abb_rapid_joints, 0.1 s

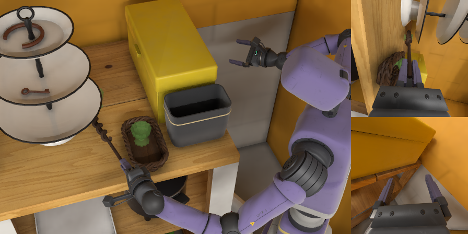R joints 6 99 -29 117 -33 -32 -84, 427 -351 128, 98 -5 -18, 5 -84 54, 68. L joints 34 32 5 76 85 -53 -146, 525 256 98, 84 -51 -18, 14 -10 98, 10. Torso joints 376. Camera 3 955 1200, 31 -62 -72, -89 -46 1
T_ROB_R: MoveAbsJ [6.1,99.3,-29.1,116.8,-33.2,-32.4,-84.2], vmax, fine, tool0;
T_ROB_R: g_MoveTo 68.0;
T_ROB_L: MoveAbsJ [34.2,31.6,5.3,75.7,85.2,-52.5,-146.4], vmax, fine, tool0;
T_ROB_L: g_MoveTo 9.6;
Set_torso [376.0];

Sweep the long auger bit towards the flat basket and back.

T_ROB_R: MoveAbsJ [6.1,99.3,-29.2,116.8,-33.3,-32.4,-84.1], vmax, fine, tool0;
T_ROB_L: MoveAbsJ [35.3,30.7,5.4,74.7,87.2,-53.3,-148.5], vmax, fine, tool0;
T_ROB_L: g_MoveTo 0.0;
